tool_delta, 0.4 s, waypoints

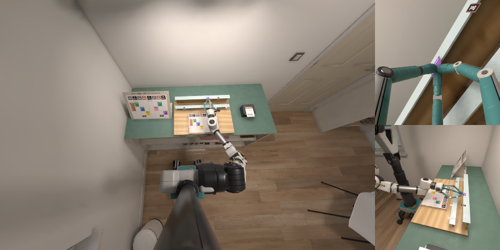R 202 1070 702, -4 21 98, 1 98 -21, 1, tips 0 -8 199, 5 3 199, -5 3 199. Base. Camera 1194, 0 93 38, 100 0 0

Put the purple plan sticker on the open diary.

R502493466478500500499t500500500i497499499m502498499 B500500500
